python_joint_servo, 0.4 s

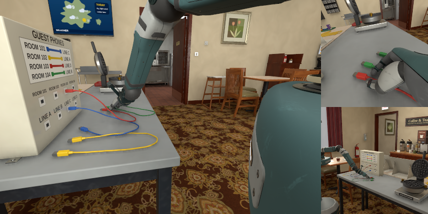R joints 19 72 70 -21 64, 809 -221 791, 69 33 -64, 43 -90 0, 2, tips 16 36 122, 16 62 124, 6 43 72. Torso joints 620. Base. Camera 153 235 1023, 56 -78 -28, -81 -59 0
arm.servo_j([0.334, 1.261, 1.223, -0.372, 1.109])
arm.gripper.move(0.002)
arm.move_thumb(0.016, 0.036, 0.122)
arm.move_index(0.016, 0.062, 0.124)
arm.move_middle(0.006, 0.043, 0.072)
torso.move(0.620)
base.move(0.000, 0.000, 0.000)

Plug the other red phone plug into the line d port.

arm.servo_j([0.331, 1.265, 1.213, -0.366, 1.110])
arm.gripper.move(0.026)
arm.move_thumb(0.015, 0.018, 0.125)
arm.move_index(0.015, 0.074, 0.126)
arm.move_middle(0.006, 0.044, 0.074)
